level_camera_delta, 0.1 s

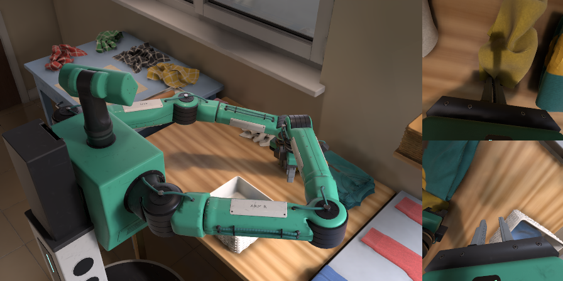R 268 968 1028, 0 100 0, -8 0 -100, 28. L 290 1098 1225, 12 99 12, 68 1 -73, 4. Base. Camera 1114, 0 62 78, 100 0 0

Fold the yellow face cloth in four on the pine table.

R500500500 L500499501500500500496
